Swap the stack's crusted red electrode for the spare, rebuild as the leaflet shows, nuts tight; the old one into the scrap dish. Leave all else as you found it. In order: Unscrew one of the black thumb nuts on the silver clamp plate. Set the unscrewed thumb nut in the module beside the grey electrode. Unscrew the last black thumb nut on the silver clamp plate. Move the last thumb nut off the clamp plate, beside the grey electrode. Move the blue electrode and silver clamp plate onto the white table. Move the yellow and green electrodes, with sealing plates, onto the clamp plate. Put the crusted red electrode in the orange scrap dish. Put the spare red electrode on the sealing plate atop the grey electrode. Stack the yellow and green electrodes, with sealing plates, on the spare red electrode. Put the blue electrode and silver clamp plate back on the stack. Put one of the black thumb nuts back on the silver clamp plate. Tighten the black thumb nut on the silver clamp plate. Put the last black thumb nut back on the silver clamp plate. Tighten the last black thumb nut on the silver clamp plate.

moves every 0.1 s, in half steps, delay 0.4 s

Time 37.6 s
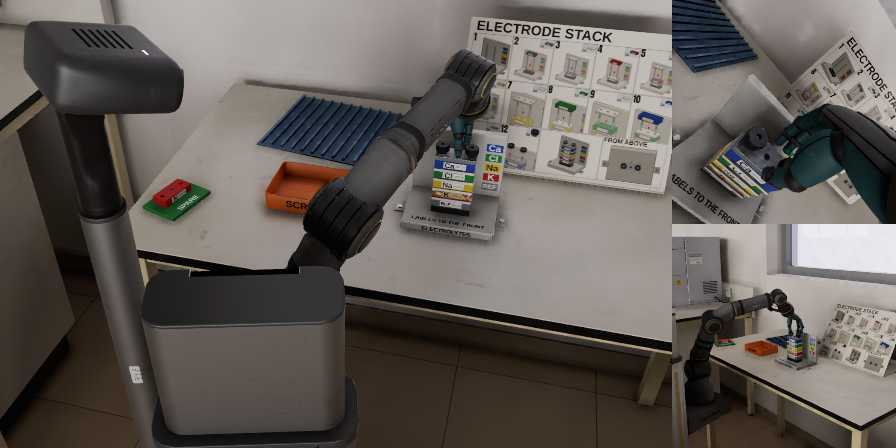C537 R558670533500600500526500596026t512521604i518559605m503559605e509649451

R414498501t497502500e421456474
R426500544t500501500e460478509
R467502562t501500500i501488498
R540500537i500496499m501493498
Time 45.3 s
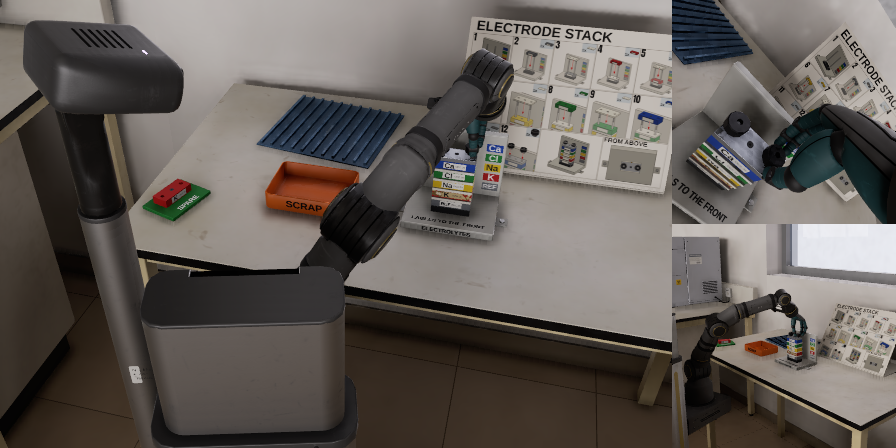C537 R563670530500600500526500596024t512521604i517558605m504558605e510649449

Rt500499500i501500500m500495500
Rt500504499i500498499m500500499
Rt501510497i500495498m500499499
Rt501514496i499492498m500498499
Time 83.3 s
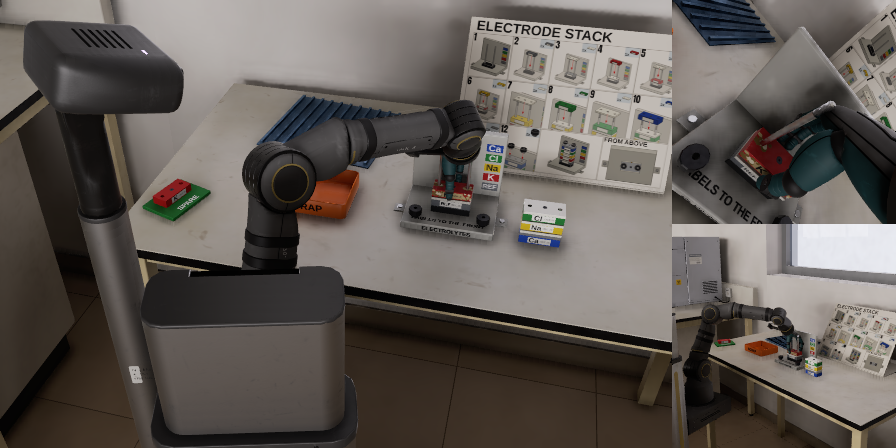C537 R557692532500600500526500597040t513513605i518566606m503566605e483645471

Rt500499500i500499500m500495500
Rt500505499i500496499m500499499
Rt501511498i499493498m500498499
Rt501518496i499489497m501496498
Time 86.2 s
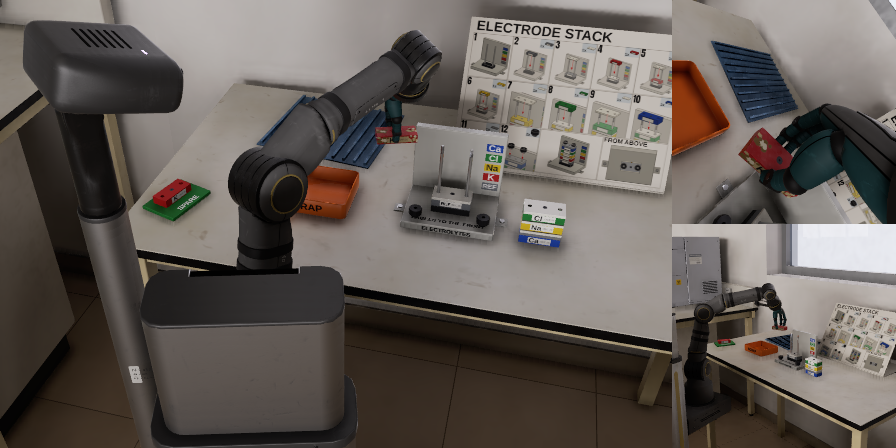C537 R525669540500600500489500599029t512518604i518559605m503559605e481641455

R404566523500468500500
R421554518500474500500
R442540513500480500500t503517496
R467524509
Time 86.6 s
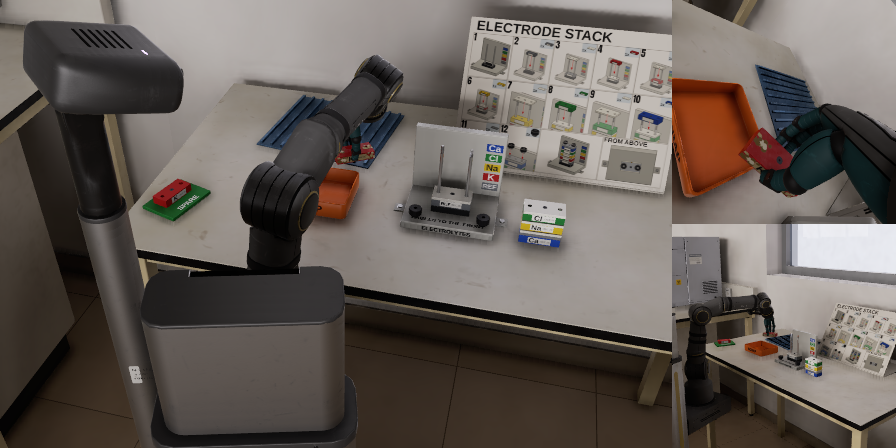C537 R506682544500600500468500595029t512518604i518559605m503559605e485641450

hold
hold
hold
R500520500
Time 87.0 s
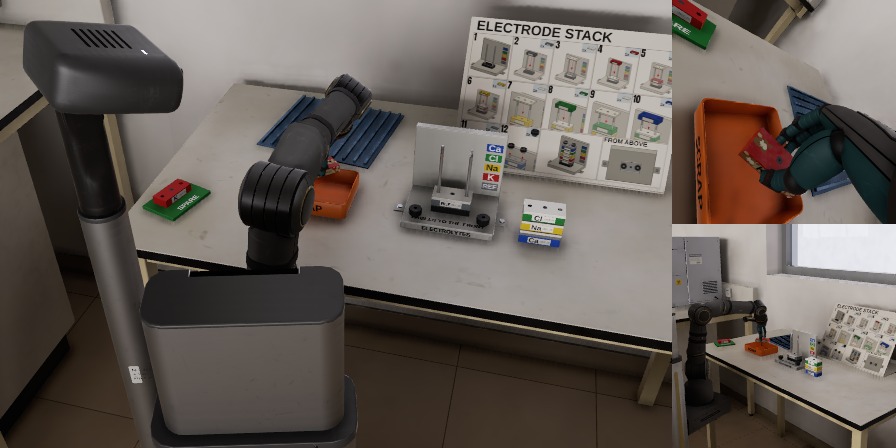C537 R492691548501600500453500589029t513518604i518559605m503559605e483641452

R500540500
R502552501
R502550501
R502540501
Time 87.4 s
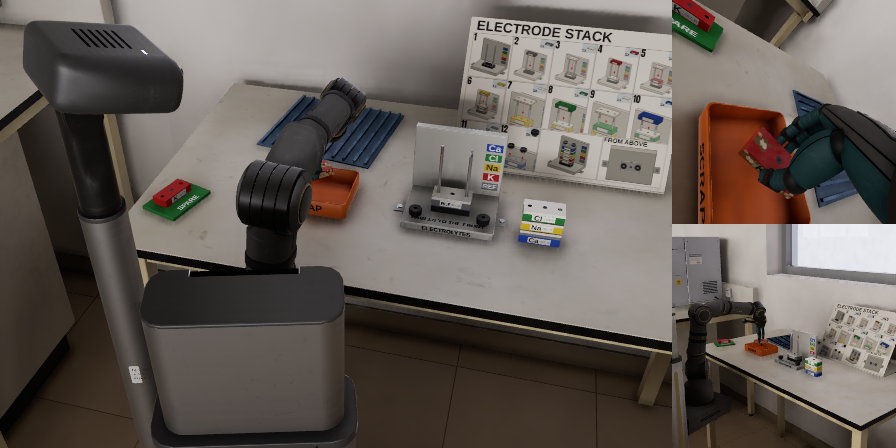C537 R491692548500600500453500588029t514517604i518559605m503559605e483641452

R502528501t500513497i499491498m500496499
R500516500t500504500i500497500m500499500
Rt500499500i500501500m500501500
Rt500499500i500501500m500501500
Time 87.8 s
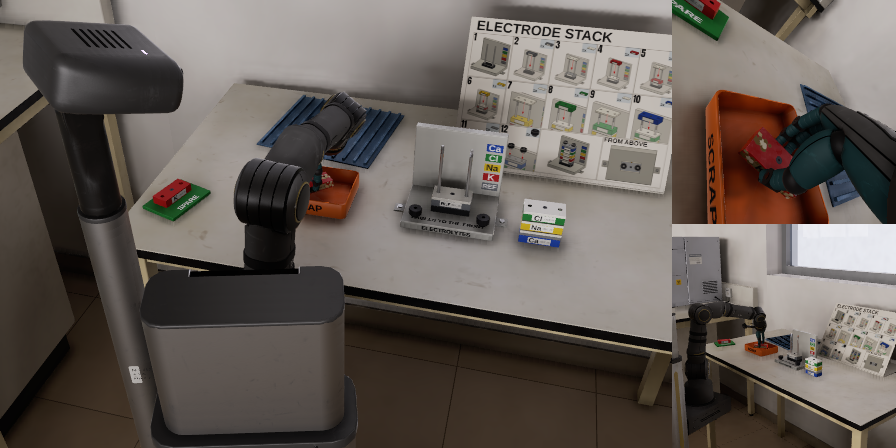C537 R491701548500600500453500588029t514517604i518559605m503559605e481641454

Rt500498500i500502500m500502500
Rt500498500i500502500m500503500
Rt500495500i500507500m500506500
Rt500495500i500507500m500506500
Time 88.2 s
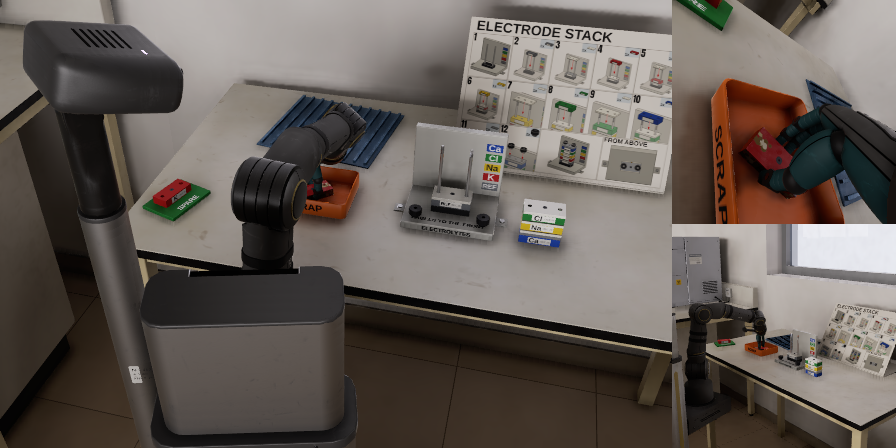C537 R491704548500600500453500588032t513515605i518560606m503560605e481641454

Rt500497500
hold
hold
hold
Rt499500500
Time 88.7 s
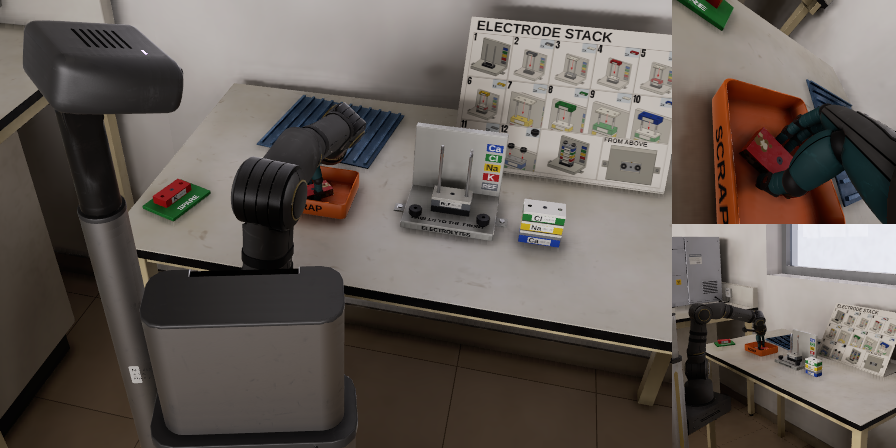C537 R491704548500600500453500588043t513511605i518567606m503566605e481641454

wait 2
R502476501m501501500
R496454502500498500500
R470440501500494500500
R438446498500486500500
R406466498500480500500
R387486497499476502500
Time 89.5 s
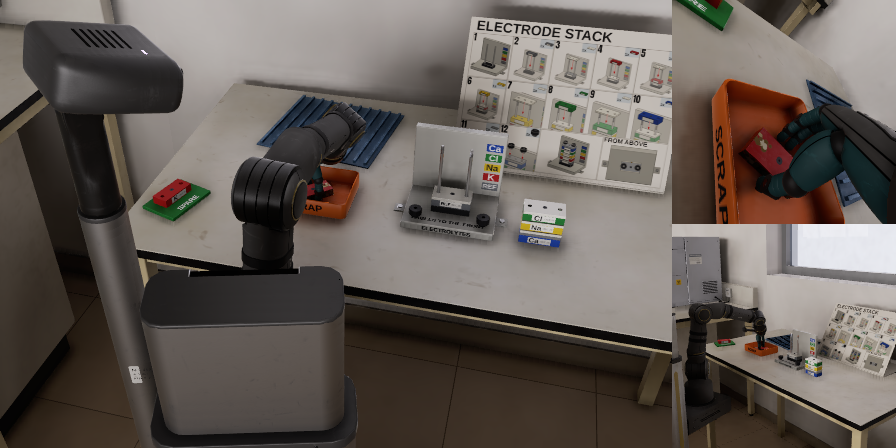C537 R491702548501600500453500588045t512510605i518568606m503568605e482641453

R376498499499474502500
R375502498500472500500
R373504497502472501500
R373504497502474501500
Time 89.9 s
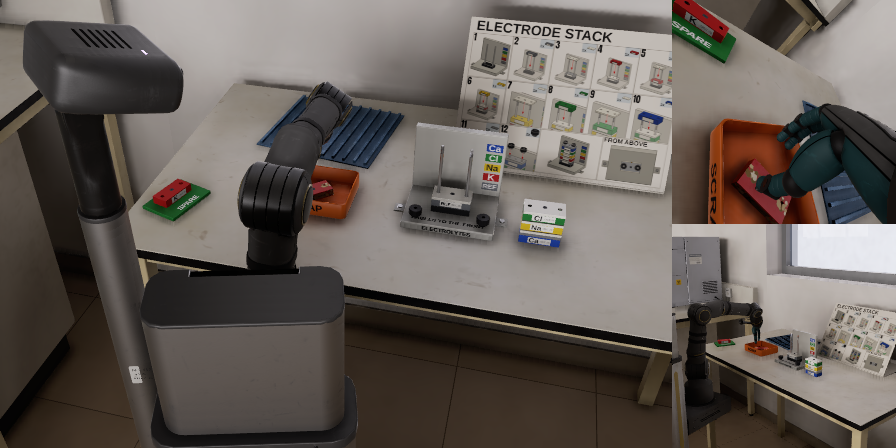C537 R479693548501600500445500584045t512510605i518568606m504568605e483641451

R373504497499474502500
R375504498499474502500
R377504498499474502500
R385504498502474501500
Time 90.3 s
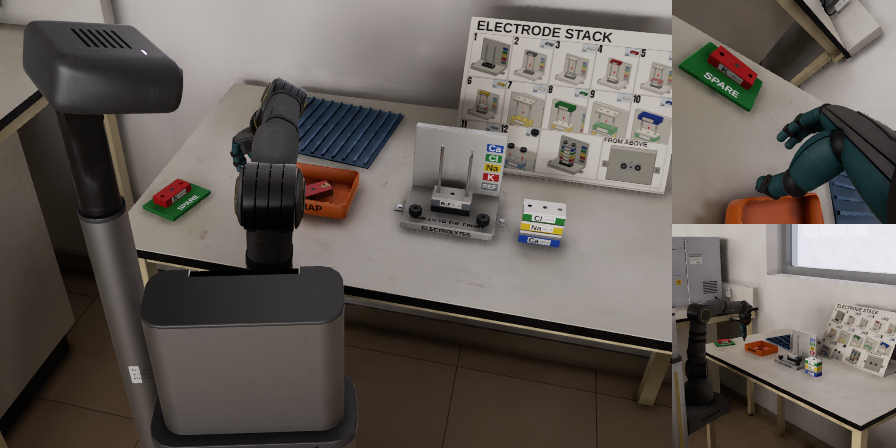C537 R457694547501600500432500573045t512510605i518568606m504568605e480641453

R403504499502478501500
R428504499502484501500
R460502499
hold
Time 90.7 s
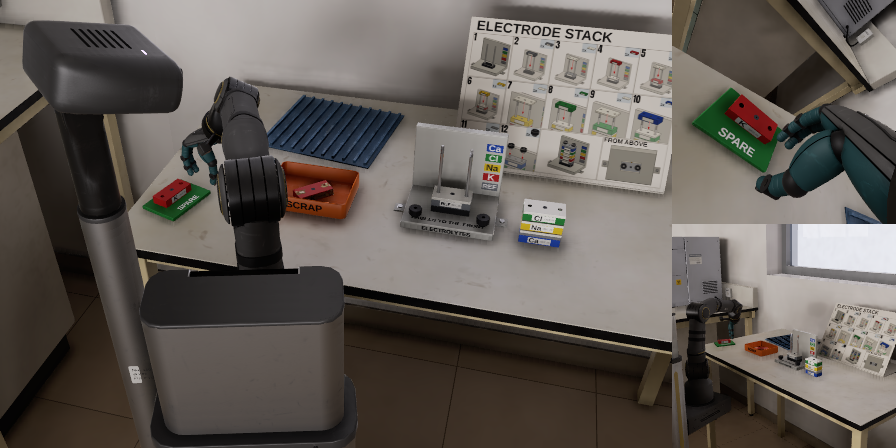C537 R434694547501600500421501561045t512510605i518568606m504568605e472641458

R497498501499500502500
hold
hold
R507518500
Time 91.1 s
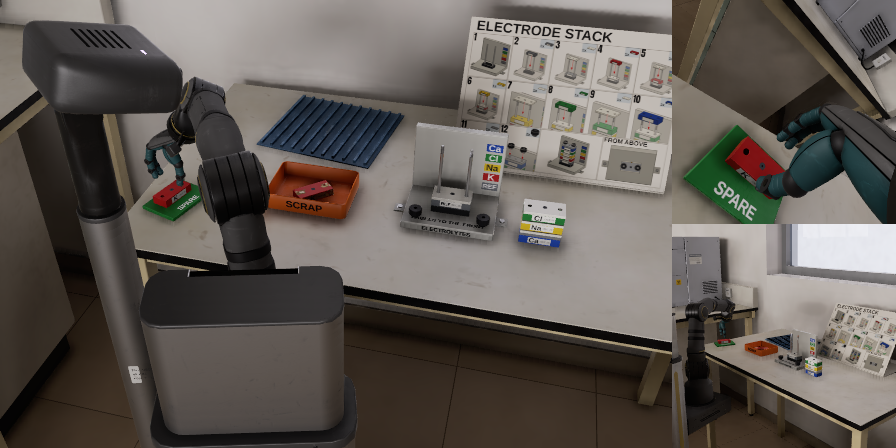C537 R422695546501600500416500554045t512510605i518568606m504568605e468642460

R513534499
R511542498
R508536498e491500499
R503522499e491500499
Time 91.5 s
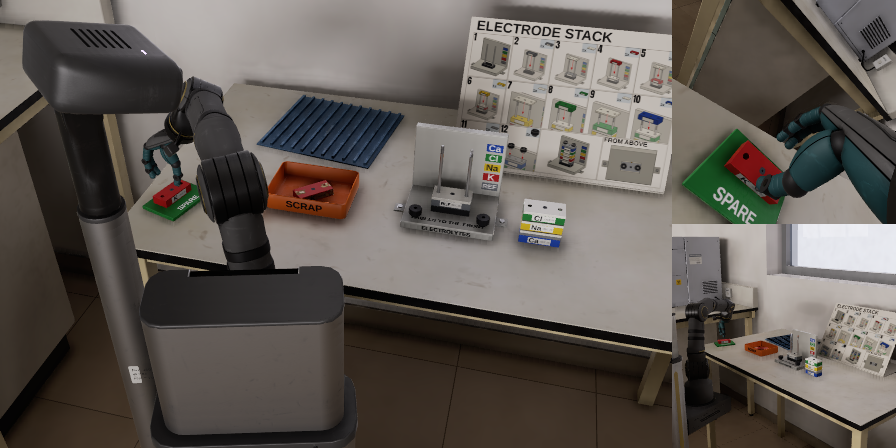C537 R422695546500600500416500554045t512510605i518568606m504568605e468642460

R502510501
hold
Rt500503500i500497500m500497500
Rt500505500i500495500m500495500
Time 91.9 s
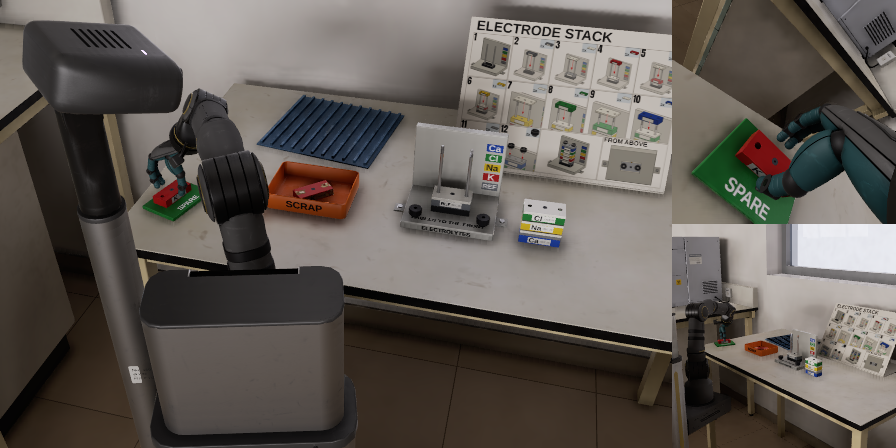C537 R423702546500600500416500554045t512510605i518568606m504568605e467642460

Ri500495500
Rt500505500i500494500m500495500
Rt500505500i500494500m500495500
Ri500493500m500495500
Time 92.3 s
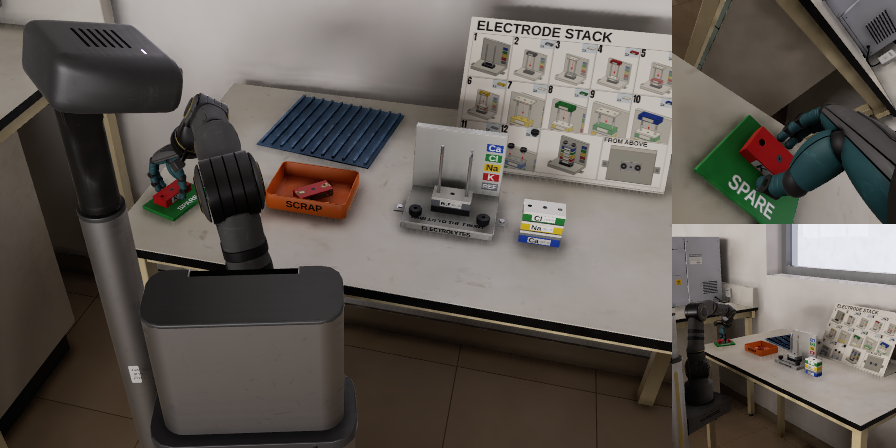C537 R423703546500600500416500554043t512512605i518567606m504567605e467642460

Rt500500499i500499500m500495500
Rt500504499i500496499m500499500
Rt501512498i499493498m500499499
Rt502518496i499489497m500497498
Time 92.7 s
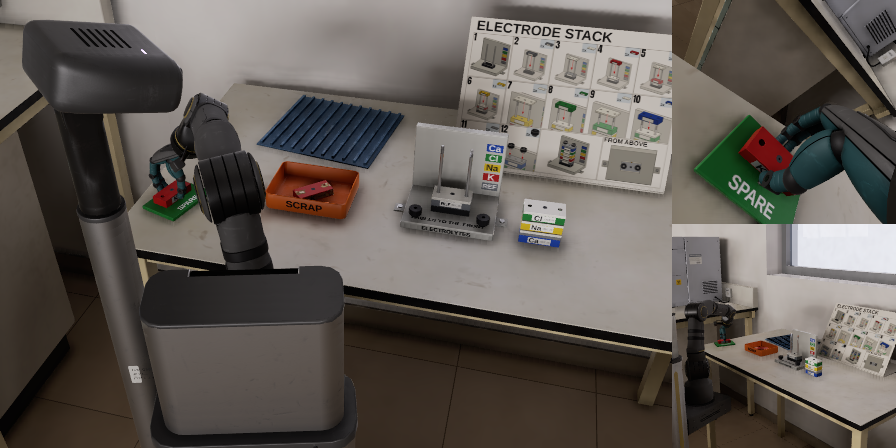C537 R423703546500600500416500554032t513516605i518561606m504561605e467642460

Rt502518496m500496498
Rt502518496i500488497m500495499
Rt501517496
hold
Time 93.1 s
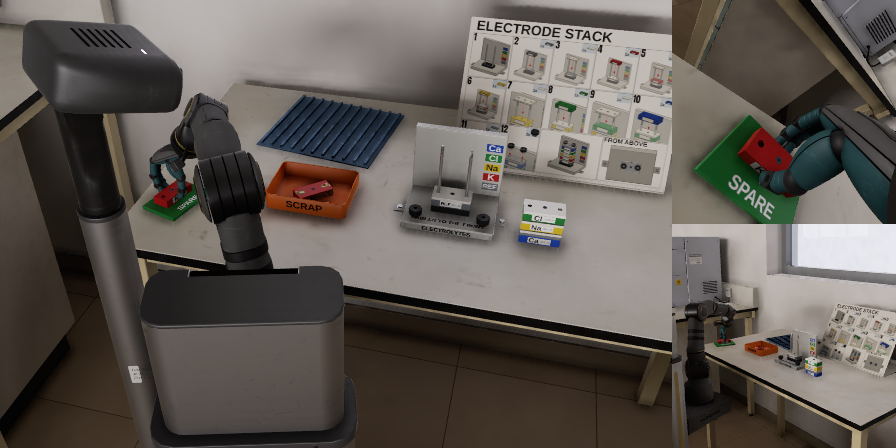C537 R423703546500600500416500554030t512517604i518559606m504560605e467642460

hold
R506480499
R516462499
R544450496500510500500
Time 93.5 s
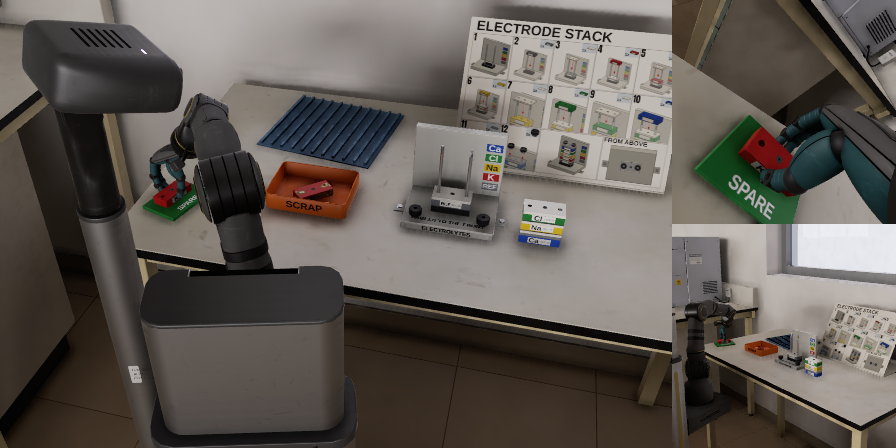C537 R423703546500600500416500554029t512518604i518559606m504560605e467642460

R573450493500520500500
R602454490500530500500
R617458489500532500500
R623460488500534500500
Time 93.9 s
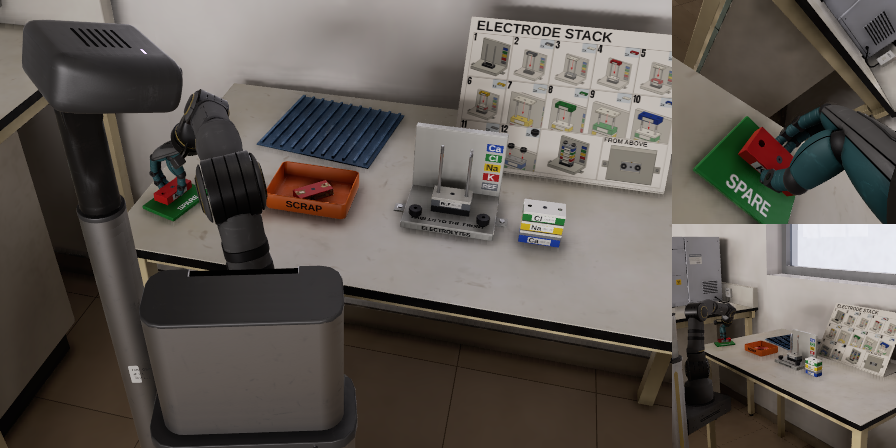C537 R425699546500600500416500554029t512518604i518559606m504560605e469642459

R624460489498534499500
R624460489498534499500
R624460489498534499500
R626460487500534500500
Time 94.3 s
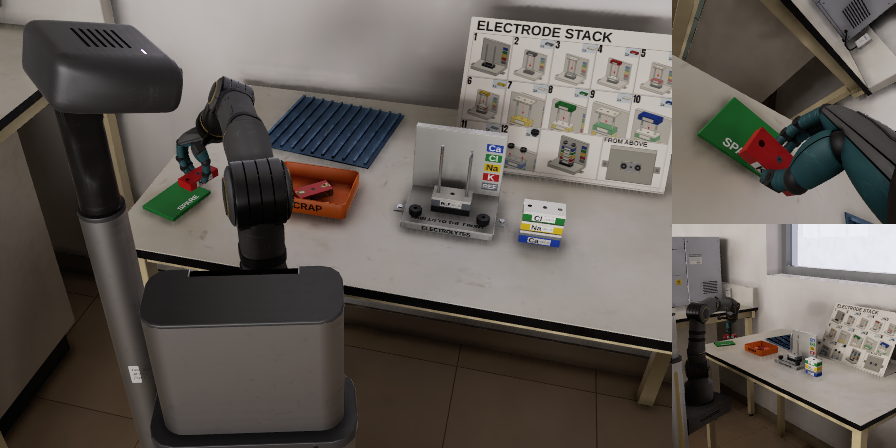C537 R443691544500600500427499568029t512518604i518559606m504560605e482640451

R626460487500534500500e527508468
R626460487498534499500e521508473
R626460487498534499500
R624460489499534497500t503517496i499488497m500494498
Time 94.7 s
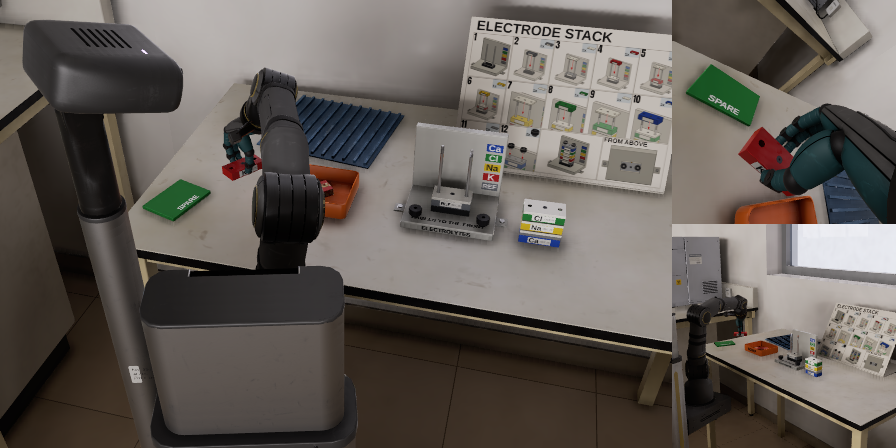C537 R465684542500600500443500582029t512518604i518559606m504560605e490641443

R626460490501534498500
R624462489498534499500
R624462489498534499500
R624460489498534499500
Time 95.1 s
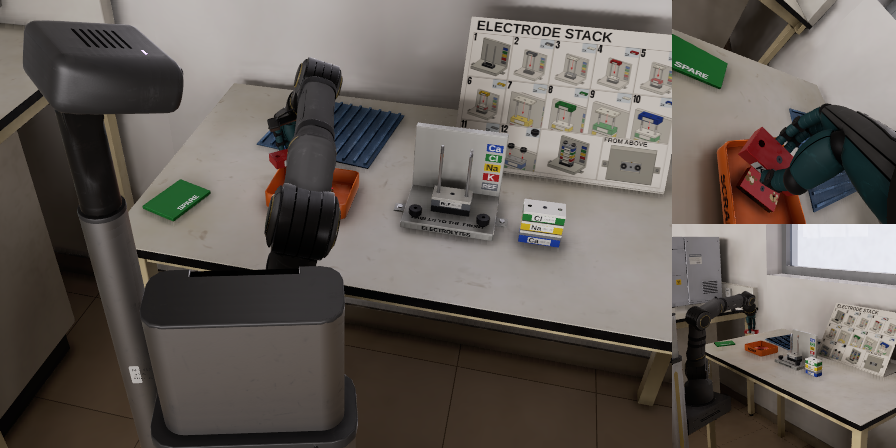C537 R487676539499600500462500592029t512518604i518559606m504560605e493643439

R622462490500534500500
R609470490500532500500
R593472489501528498500
R583474492501524498500
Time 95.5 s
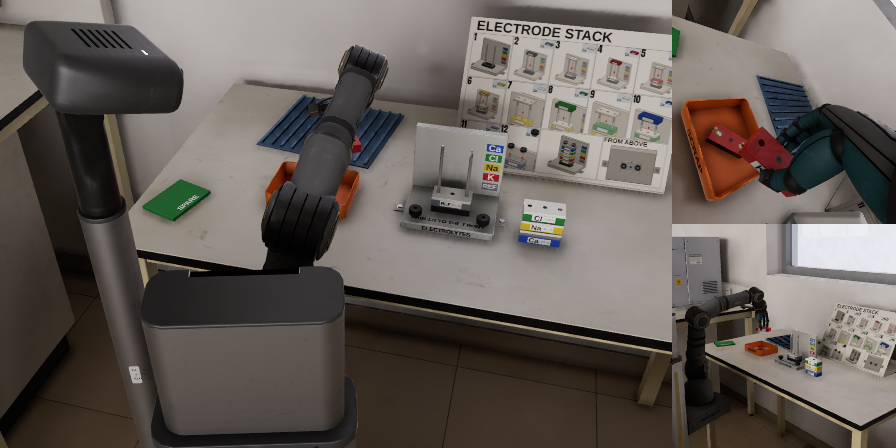C537 R510669537500600500482500598029t513518604i518559606m504560605e490642442

R592476493501526496500
R613488496499530497500
R617498493500532500500
R606506491500530500500
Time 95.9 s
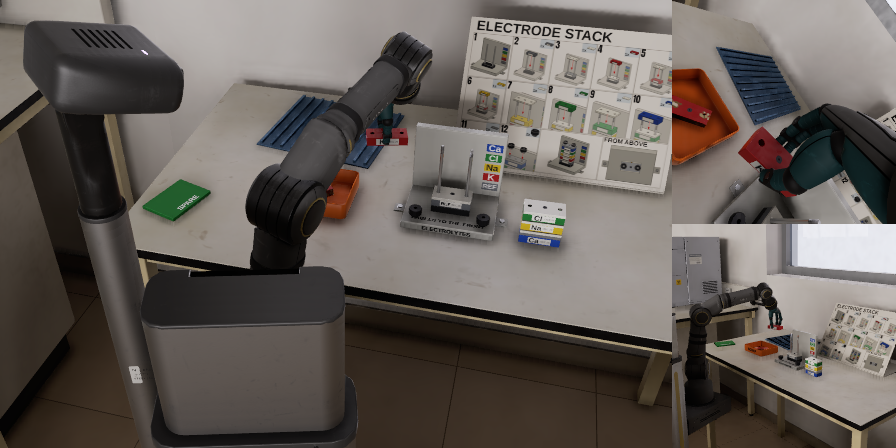C537 R529664535499600500501500600029t513518604i518559606m504560605e482641455

R579516492500522500500
R552524495
R526522498t501517496
R510512500
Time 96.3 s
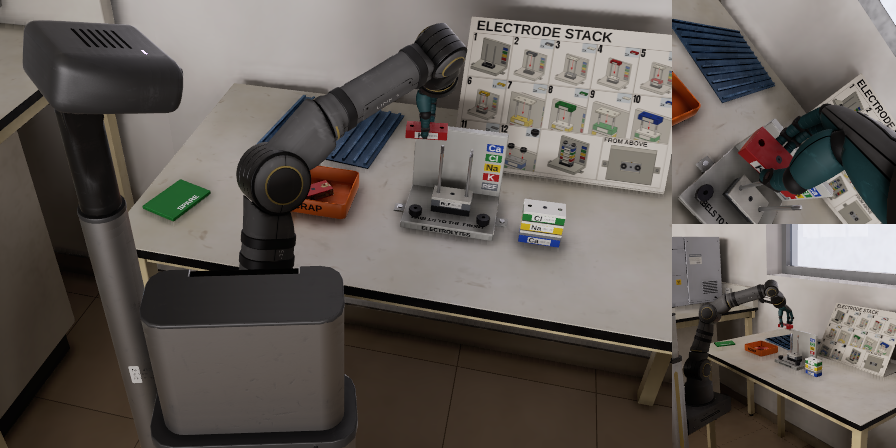C537 R548661533500600500519500598029t513518604i518559606m504560605e485646473

hold
hold
hold
R499502502
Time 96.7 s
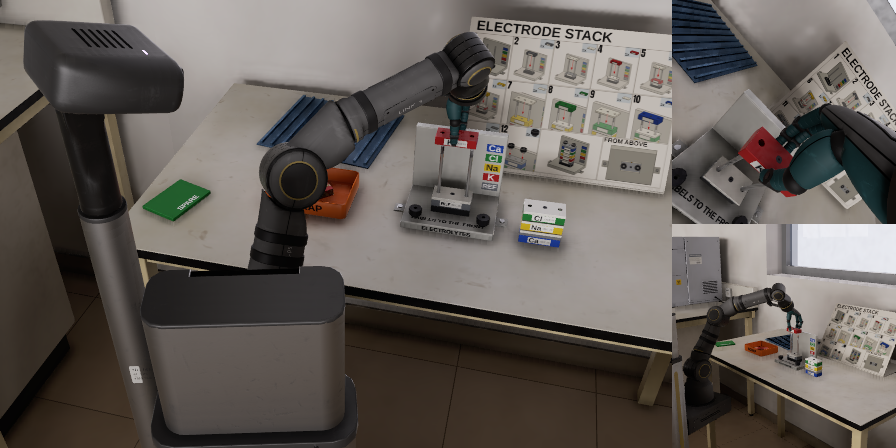C537 R557665532500600500526500597029t513518604i518559606m504560605e488648475

R499508502
R499510502
R500512500
R500510500
R500512500
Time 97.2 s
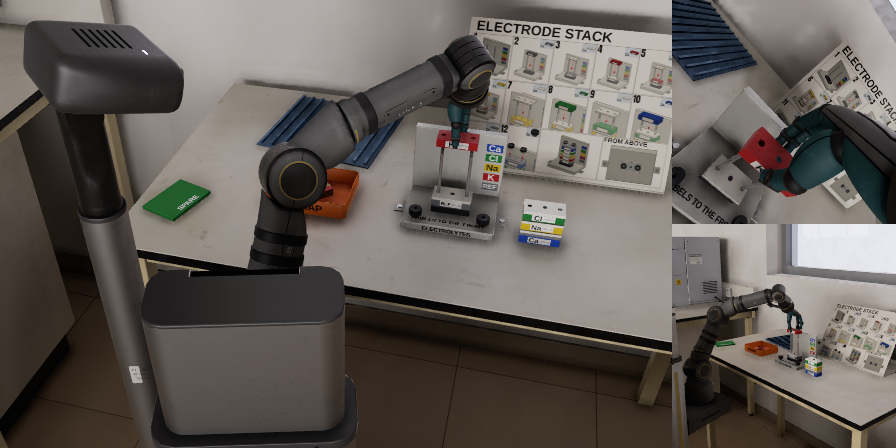C537 R557666532500600500526500597029t513518604i518559606m504560605e487647475

R500512500
R502510501
R502510501
R502512501
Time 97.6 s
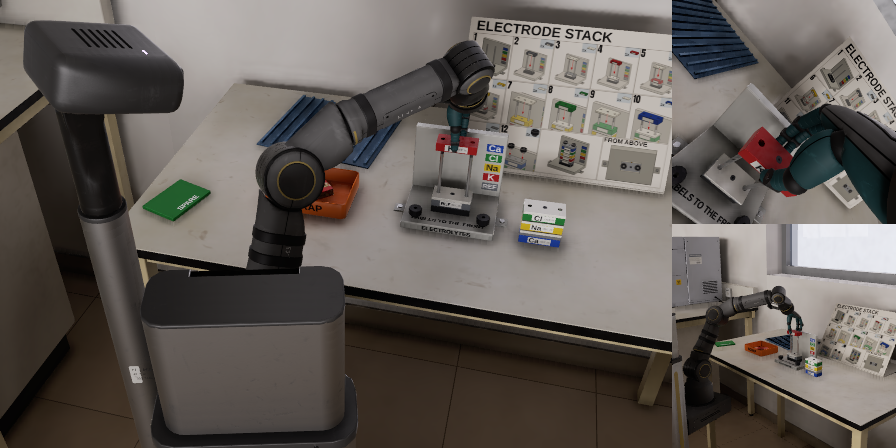C537 R556668532500600500526500597029t513518604i518559606m504560605e486647474

R499512502t500517496
R500510500
R500508500e494502505
hold
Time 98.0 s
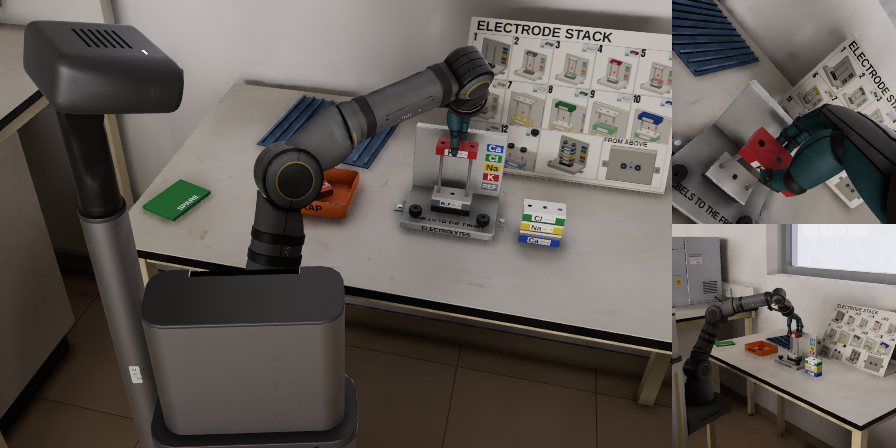C537 R557670532500600500526500597029t513518604i518559606m504560605e486647474

hold
hold
R499516502
R499532502
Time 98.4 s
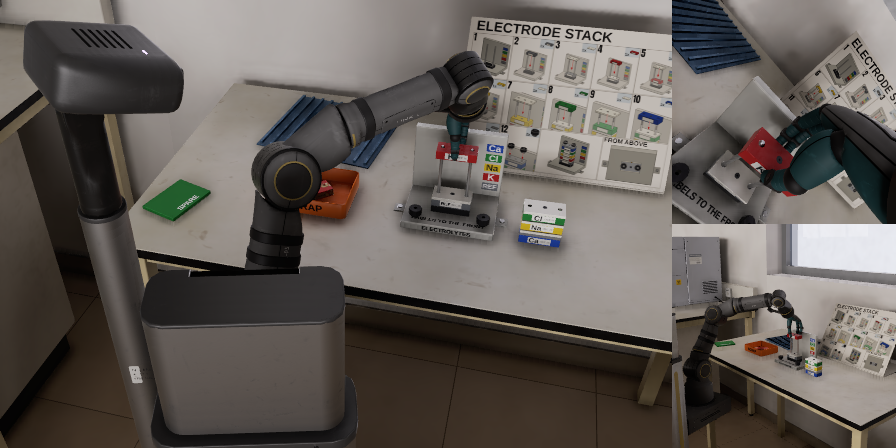C537 R557672532500600500526500597029t512518604i518559606m504560605e485647474

R499548502
R500554500
R500558500
R500558500
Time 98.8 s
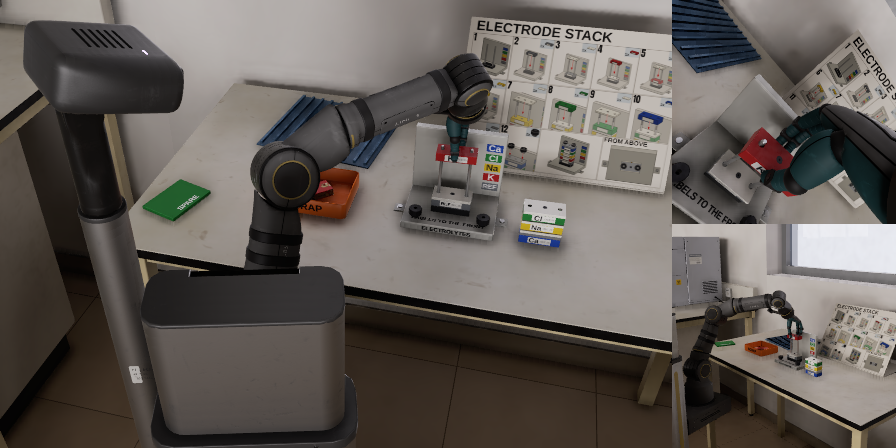C537 R557674532500600500526500597029t512518604i518559606m504560605e484647474

R500552500
R502544501
R502532501
R500524500t502513498i500491498m500496499
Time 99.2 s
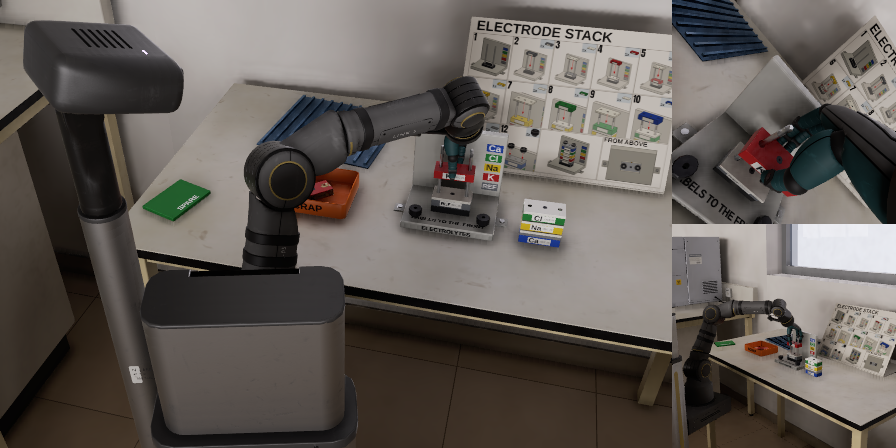C537 R557685532500600500526500597029t512518604i518559606m504560605e482646473

R499514502t500504499i500497499m500499499
Rt500499500i500501500m500501500
Ri500501500m500501500
Rt500499500i500502500m500502500
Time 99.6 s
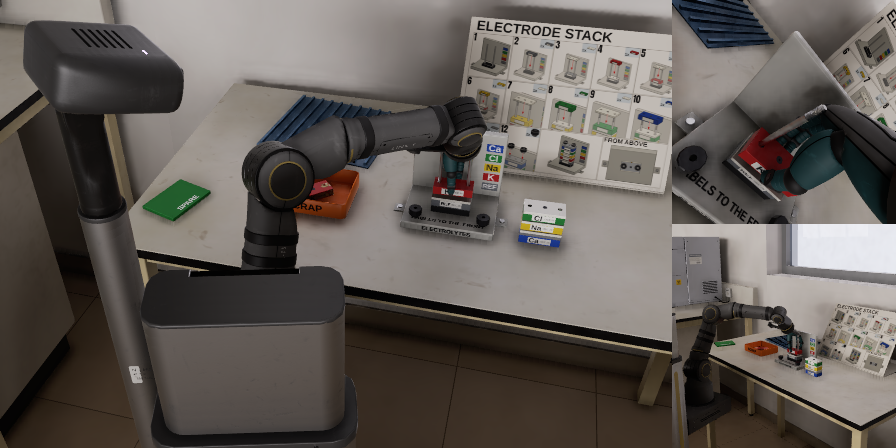C537 R557691532500600500526500597029t512518604i518559606m504560605e482646473

Rt500498500i500503500m500503500
Rt500495500i500507500m500506500
Rt500494500i500507500m500506500
Rt501496500
hold
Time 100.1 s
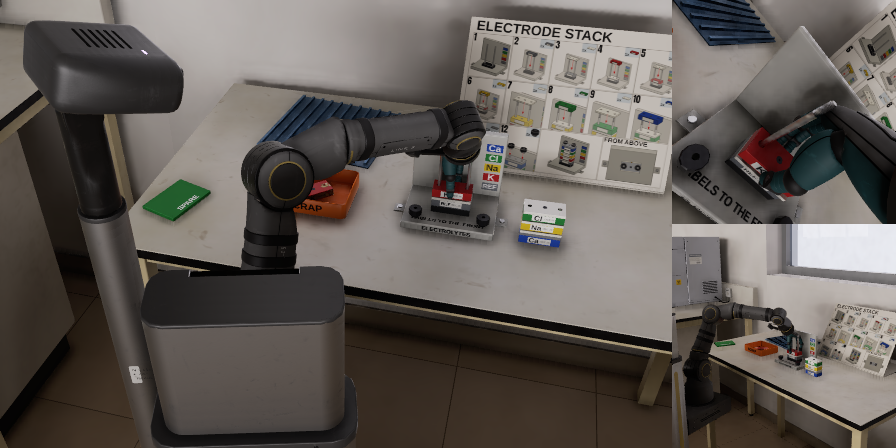C537 R557692532500600500526500597034t512515605i518561606m504562605e482646473

Rt501500500
hold
hold
hold
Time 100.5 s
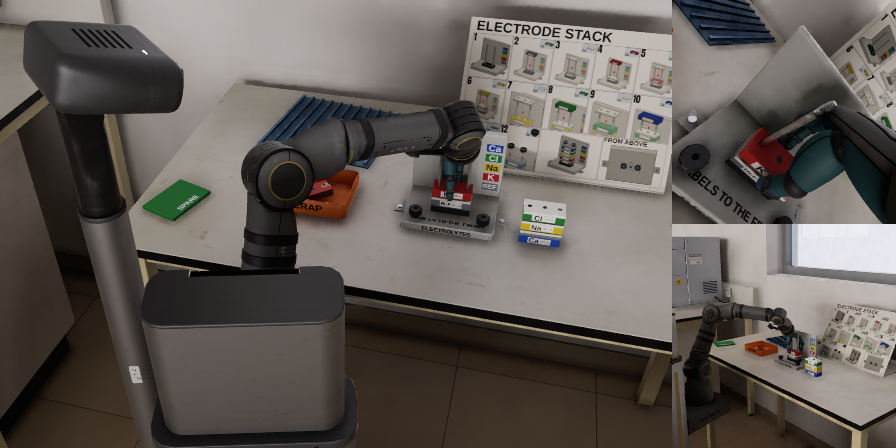C537 R557692532500600500526500597045t513510605i518568606m504568605e482646473

R500476500
R500450500
R500420500e505502506
R500404500e509506511
R500396500
R506398499t500499500i500501500m500502500
R534418487
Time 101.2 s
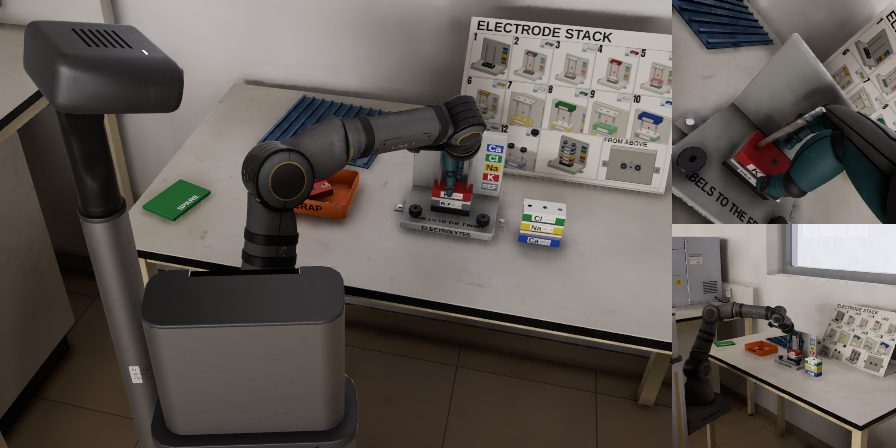C537 R557687532500600500526500597045t513510605i518568606m504568605e483646473

R564444471
R591486456t500499500
R603522450
R605550451
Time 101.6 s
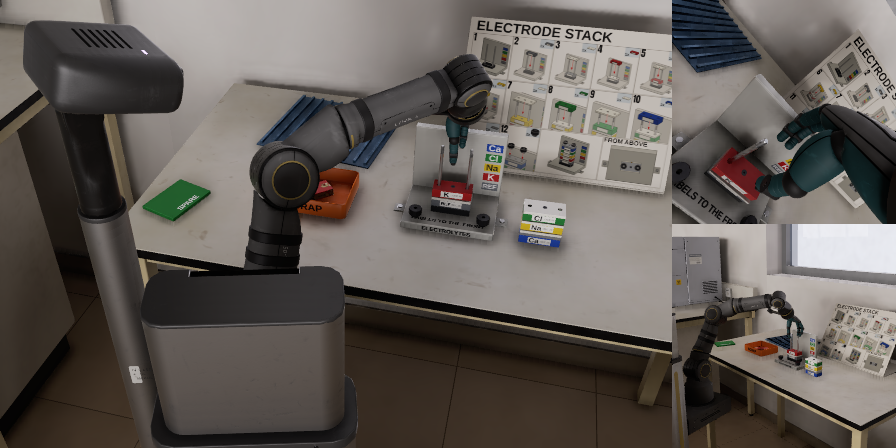C537 R557668532500600500526500597046t513510605i518569606m504569605e488648476

R601564453
R594570456
R587570458
R573558465
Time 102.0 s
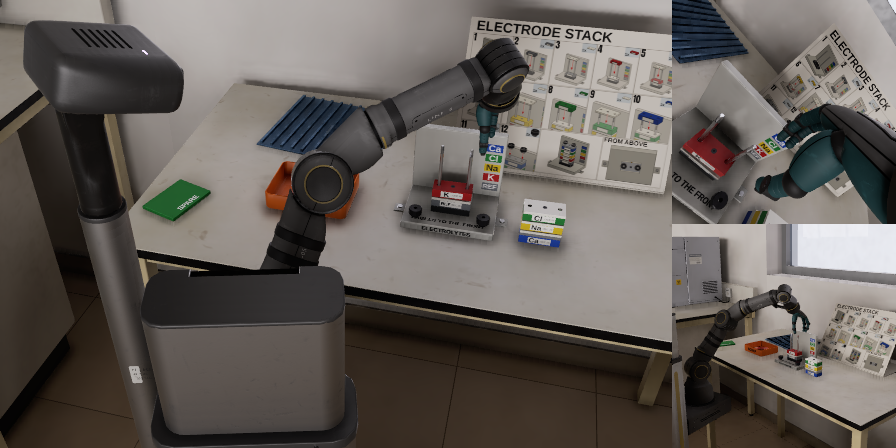C537 R573666524500600500526500597047t513509605i518569606m504570605e504654477

R554544474
R530524484
R513510495
hold
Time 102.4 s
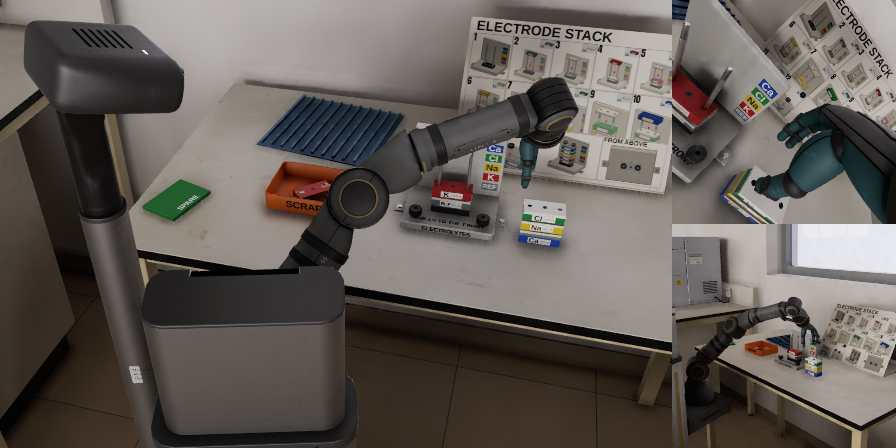C537 R589679517500600500526500597048t513509605i518569606m504570605e516661475

hold
hold
R499516502500498500500
R497534501500496500500e486498517
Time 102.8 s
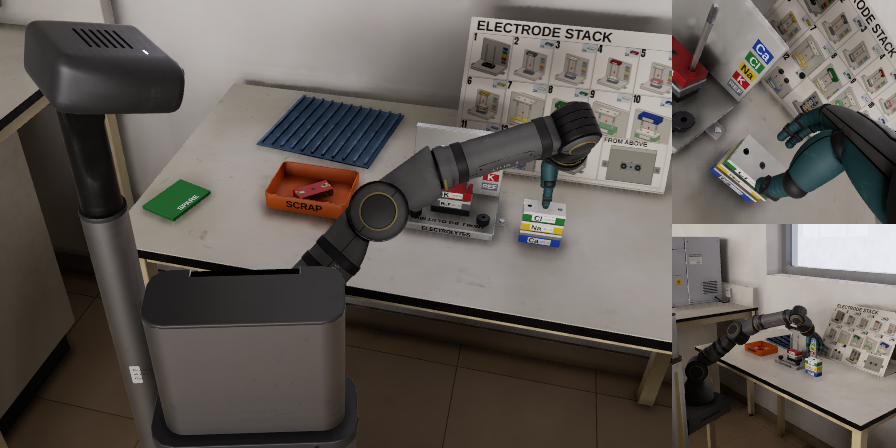C537 R595683514500600500526500597048t513509605i518569606m504570605e519663474

R497554501
R499562502
R499562502
R499556502
R500544500
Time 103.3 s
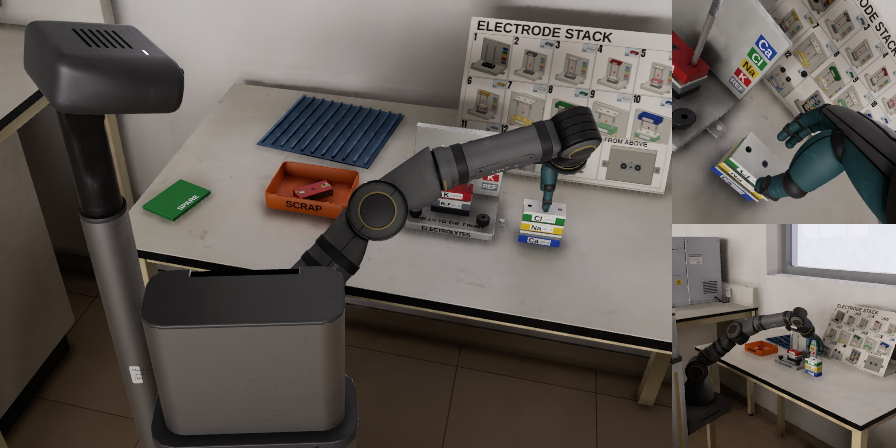C537 R595687514500600500524500597048t513509605i518569606m504570605e517663476

R500532500
hold
hold
R499500502
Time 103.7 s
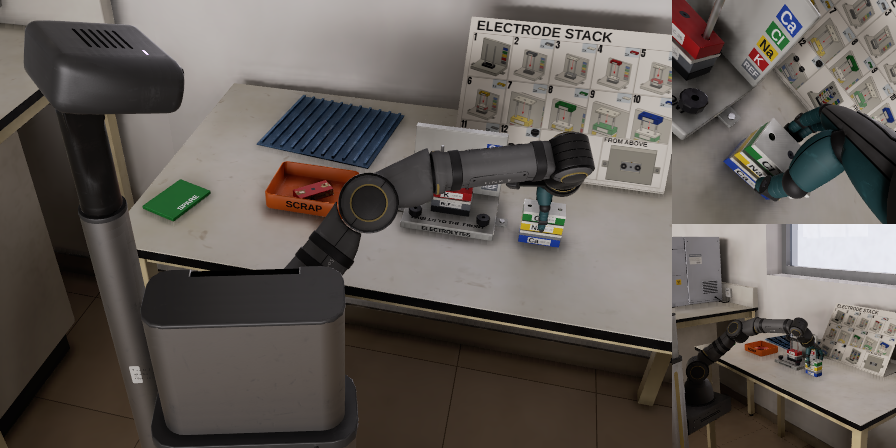C537 R595698514500600500524500597048t513509605i518569606m504570605e514663479

R499500502t500503500i500497500m500497500
Rt500505500i500495500m500495500
Rt500505500
Rt500505500i500495500m500495500
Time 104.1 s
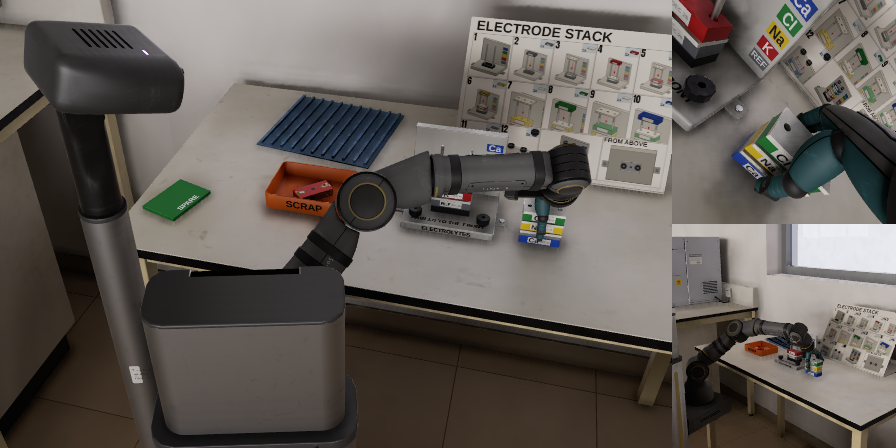C537 R595701514500600500524500597047t513509605i518569606m504570605e514663479

Rt500504500i500494500m500495500
Rt500499500i500499500
Rt500503499i500497499m499500500
Rt501510498i499494498m500499499
Rt501517497i499490498m500497499
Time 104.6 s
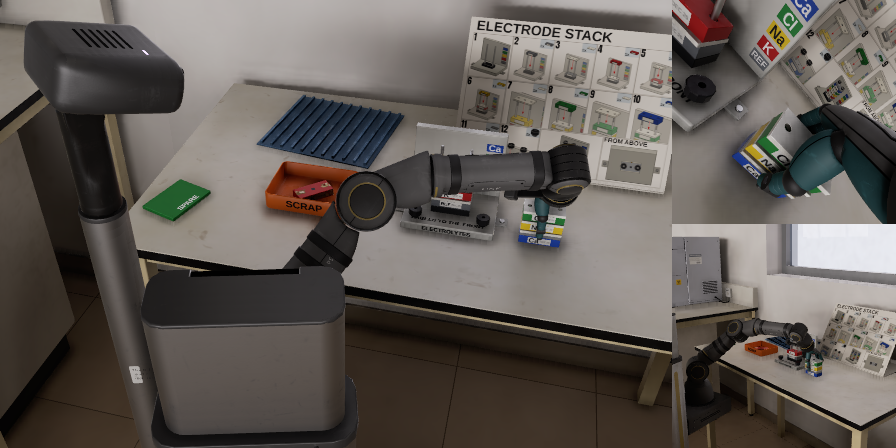C537 R595701514500600500524500597038t513513605i518564606m504564605e514663479

Rt501517497i499490498m500496499
Rt501517497i500489498m500495499
Rm500494499
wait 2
R499482502
R495462504
R485436507
R472420512
R457408519
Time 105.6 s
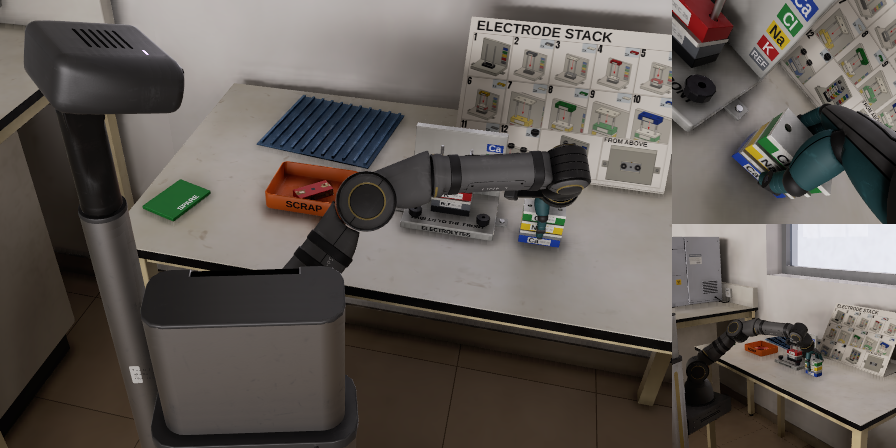C537 R595701514500600500524500597035t513515604i518562605m503563605e514663479

R448402525e475480497
R445398527500502500500
R441400529
R434406532
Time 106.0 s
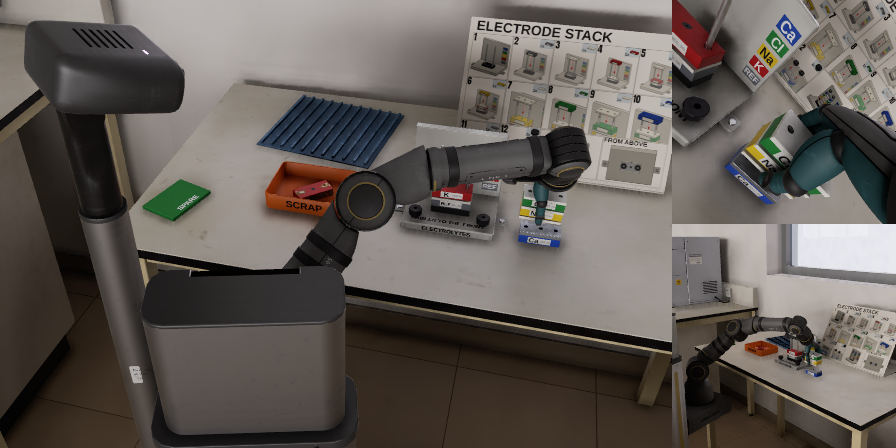C537 R592690515500600500524500597035t513515604i518562605m503563605e512660477

R424418535
R413444542
R405470546500502500500
R406494544e406464498
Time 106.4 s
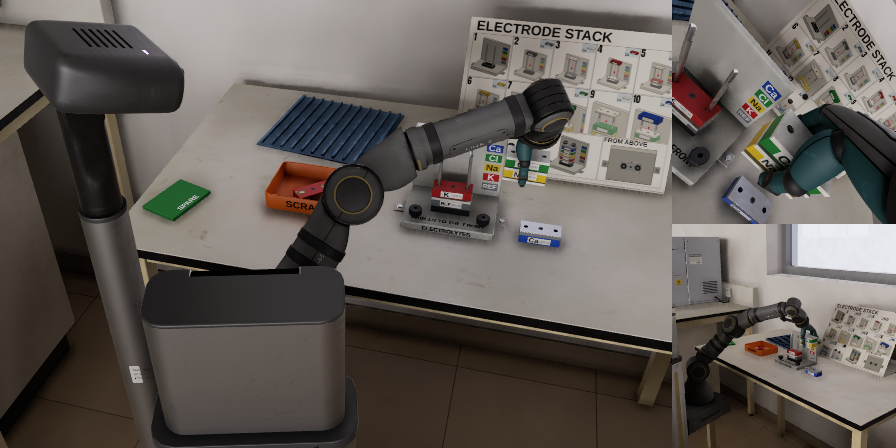C537 R582672520500600500525500597035t513515604i518562605m503563605e508656477

R418510538e417472493
R446522526
R471528514
R489522505
